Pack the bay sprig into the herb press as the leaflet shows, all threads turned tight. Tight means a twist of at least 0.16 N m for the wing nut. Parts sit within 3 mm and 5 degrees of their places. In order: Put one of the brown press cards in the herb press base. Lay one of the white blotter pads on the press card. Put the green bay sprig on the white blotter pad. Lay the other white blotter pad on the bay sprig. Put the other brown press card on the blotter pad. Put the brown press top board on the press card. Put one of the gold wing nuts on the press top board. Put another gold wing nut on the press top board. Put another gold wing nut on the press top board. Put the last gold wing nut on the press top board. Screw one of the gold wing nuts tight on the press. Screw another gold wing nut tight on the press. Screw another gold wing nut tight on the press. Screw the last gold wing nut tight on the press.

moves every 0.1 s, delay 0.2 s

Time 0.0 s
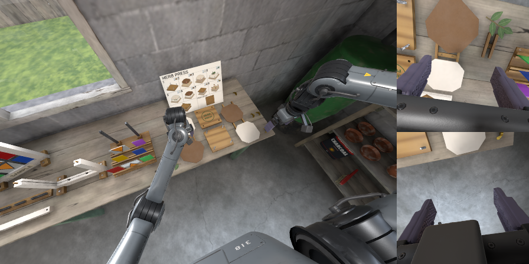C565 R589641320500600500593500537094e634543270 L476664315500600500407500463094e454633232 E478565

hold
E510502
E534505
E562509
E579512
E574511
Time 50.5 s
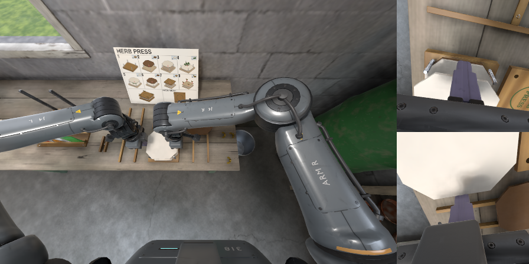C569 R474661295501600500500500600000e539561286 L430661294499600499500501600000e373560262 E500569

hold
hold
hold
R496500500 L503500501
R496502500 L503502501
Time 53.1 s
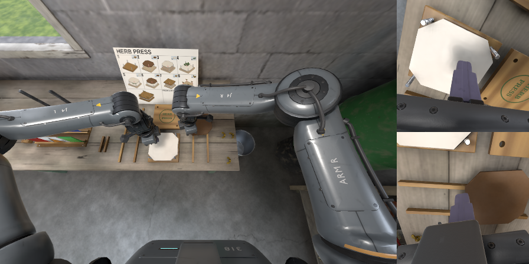C569 R489659312500600500471500596000e550555287 L447659299500600500471500596000e385560272 E500569

R535505545500478500500 L547505511500479500500
R534509545501478500500e500512501 L547510511500479500500
R532514541501480500500e500525502 L544514510500479500500
R526516532500484500500e496528502 L536515507500483499500
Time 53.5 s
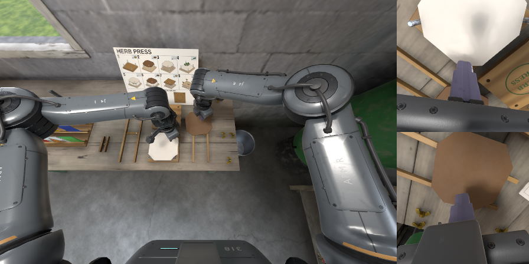C569 R504660332500600499441500581000e553554287 L468660304500600500442500581000e404563282 E500569

R519514524500488500500e492525499 L526514506500488499500
R509510513501492500500e496517499 L513510503500494500500
R504504505e500507500 L506503502501498500500
L501502500
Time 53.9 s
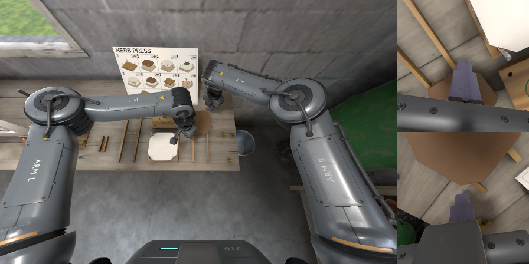C569 R515664346500600499424500566000e551564287 L483664307500600499424500565000e419569287 E500569

hold
R500500500
hold
R500502500 L501501501
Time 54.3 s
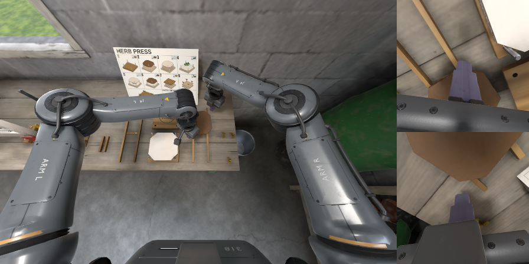C569 R517667348500600500421500562000e551567287 L485667308500600500422500562000e421570287 E500569

R499513499 L501512502
R498524499 L501523503
R498524498 L501524501
R498517499 L501517501
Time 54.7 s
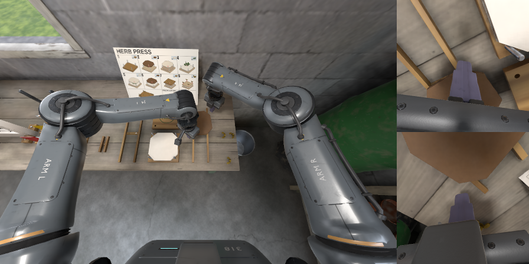C569 R517669348500600500422499562000e550569287 L486669308500600500422500562000e422571287 E500569

R498508498500500499500e496510498 L502508503
R497502496e500505499 L503502505
R497500496500500500500 L503500504
hold
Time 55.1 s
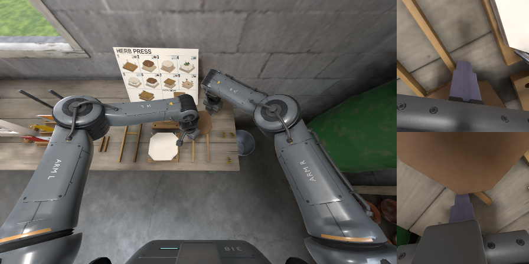C569 R516676347500600500422500562000e547575286 L486676309500600500422500562000e424576287 E500569

hold
R497489497 L502489502
R496477496 L502476502
R495466496 L500465502e492478501
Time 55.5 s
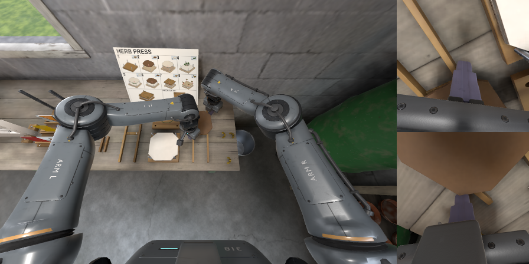C569 R517677347501600501422500562000e548575286 L486677309499600499422500562000e425576287 E500569

R490463491 L494462498
R478471481499501501500 L481469488501501499500
R466484470498502501500e502491501 L468481477500502499500e464474492
R458493462498503501500e496496500 L460491471500503499500
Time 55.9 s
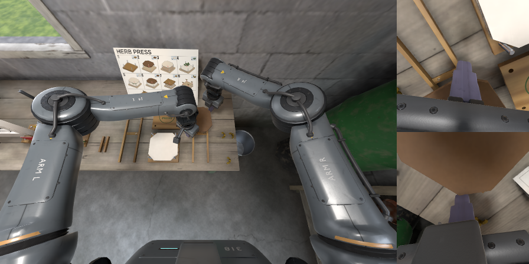C569 R514662345501600502422500562000e553566287 L484663308499600500422500563000e421569287 E500569

R456497461499503501500e491496499 L457496470501503499500
R456499461499503501500 L458499470501503499500
R456501461498503501500 L458499470500503499500
R456500461498503501500 L457499470500503499500
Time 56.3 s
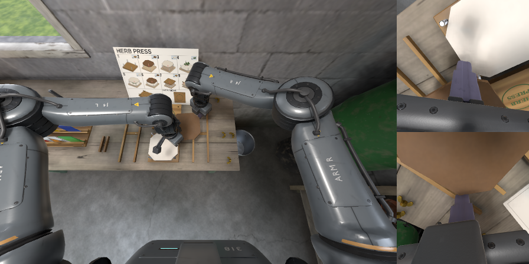C569 R498659331501600501425500566000e552562287 L466659295500600500425500566000e403561282 E500569

R456500461499502501500e476496497 L457499470501503500500
R459500463499502501500e474493495 L461499472501503500500
R464501468499502501500 L467500476501503499500
R476504478 L479503485
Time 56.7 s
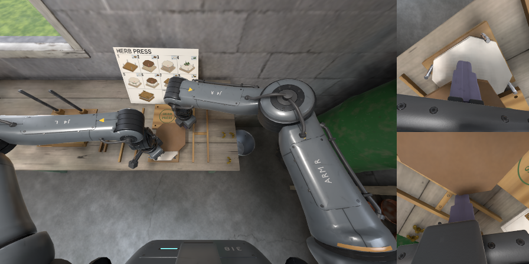C569 R480659316501600501428500569000e543563286 L447659281499600499428500569000e384561271 E500569

R487506487499501501500 L491505494
R494505494 L499504500
R495503496 L501502501
hold
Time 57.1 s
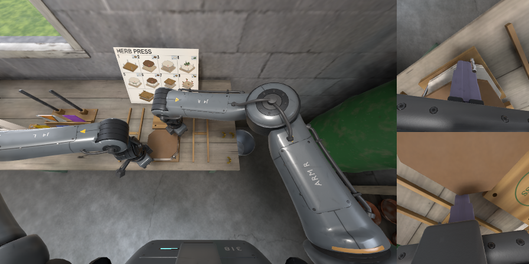C569 R473661309501600501430500571000e536563285 L438661275499600499429500571000e373562262 E500569

hold
hold
R497501496 L502501503
R497503496 L501502502
R497505496 L502504502
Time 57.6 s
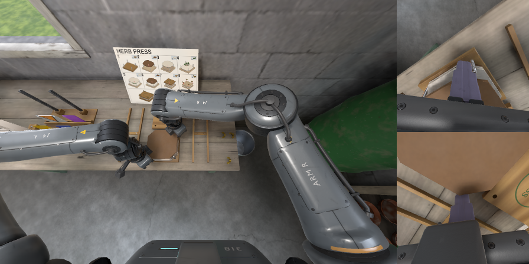C569 R472662308501600501430500571000e535564285 L438662274499600499429500571000e373563261 E500569

R497507496 L502506502
R497512496 L502510502
R497515497 L502514502
R497514497 L502514502501501499500e503503503
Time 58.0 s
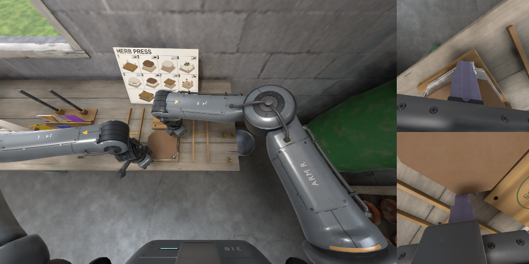C569 R472663308500600501430500571000e535565285 L438664274499600499429500571000e373564261 E500569

R497511497 L502510503e502502502
R497506497 L502505503
R497502497
hold
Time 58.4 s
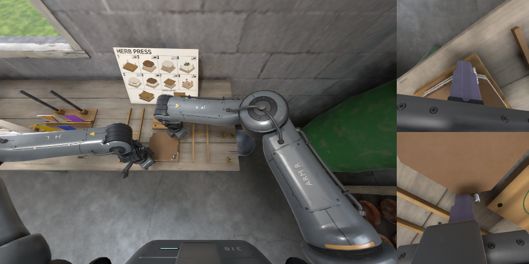C569 R472669308500600501430500571000e534569284 L437669274499600499430500571000e374566263 E500569

hold
R500500499 L500499500
R503500502 L497499497
R505500505499500500500 L495499495
R506498506 L495497494
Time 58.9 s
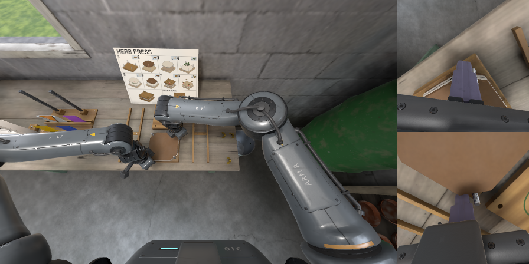C569 R472670308500600501430500571000e534569284 L437670274500600500430500571000e374567262 E500569

R506486504 L498486497
R507475503500502500500 L502476501500501500500
R513476509500505500500 L508477515500504500500
R520484515500508500500 L514485529500509500500
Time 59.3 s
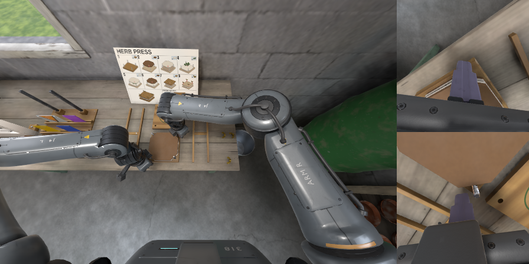C569 R474668310500600500430500571000e536568285 L436667272500600500430500572000e371566259 E500569

R526494521500511500500 L520494540500512500500e524490524
R528501524500513500500 L522500546500513500500
R529503525500514500500 L522503549500513500500
R529503525500514500500 L522503549500514500500
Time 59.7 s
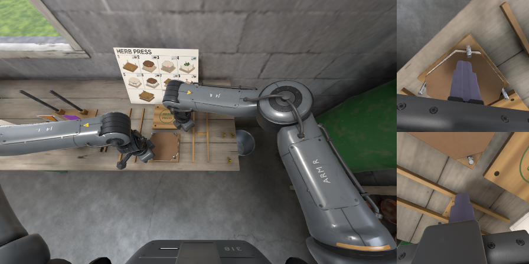C569 R482660316500600500438500579000e544564287 L441660283500600500439500579000e377561265 E500569

R529504525500514500500 L522504548500514500500
R529504525500514500500 L523504548500514500500e537499522
R529504525500514500500 L523503549500514500500e541498521
R529504525500514500500 L522503550501513500500e541501518
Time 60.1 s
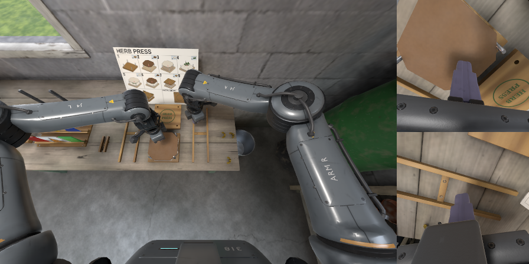C569 R495661327500600500457500590000e551565287 L451661305500600500457500590000e391561276 E500569

R529504525500513500500e505503500 L521504549501513500500e544502515
R529504524500513500500 L522503548501514500500
R528502526501514500500 L523503550501514500500
R528504525500514500500 L520505548500513500500
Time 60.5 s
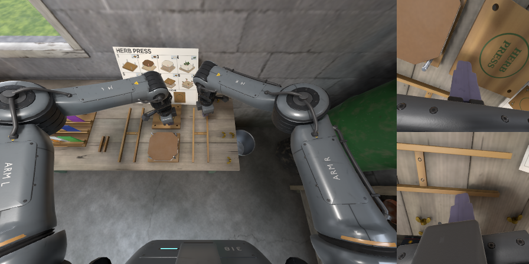C569 R508663338500600499477501597000e555567288 L461663326500600499477501597000e410561285 E500569

R524502521500511500500 L518503540500511500500
R518502515500508500500 L513502531501508500500
R509502508501505500500 L507501517501505500500
hold
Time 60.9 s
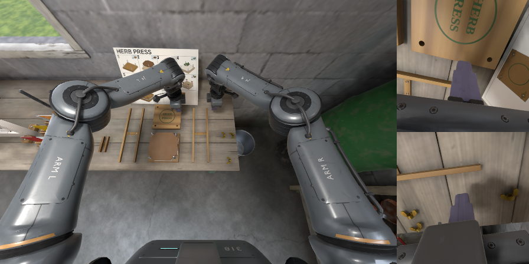C569 R519665347500600499495500600000e553571287 L470665345500600499495501600000e435566288 E500569

hold
hold
L500500501
hold
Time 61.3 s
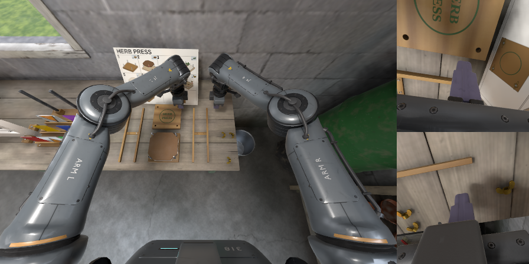C569 R522665350500600500501500600000e553572287 L472665351500600499501501600000e442568288 E500569

B498504500
B493516500
B488530500
R495501498499500500500 B483540500
